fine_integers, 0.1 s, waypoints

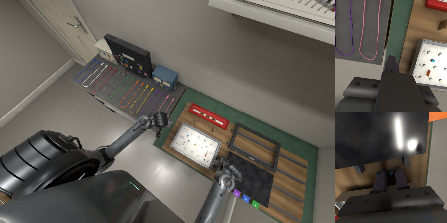R 346 -275 26, 0 0 -100, -100 -10 0, 25. L 373 162 120, 25 3 -97, 10 -100 0, 0. Base. Camera 206 32 868, 30 21 -93, 58 -82 0
34554,-27531,2584,-23230,21110,-3,2495,37264,16202,12015,-30983,-1481,-3944,0,0,0,0

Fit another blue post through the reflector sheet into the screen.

34530,-27529,2603,-23226,21078,-76,0,37205,16102,12017,-31000,-1542,-3871,0,-27,-3,9
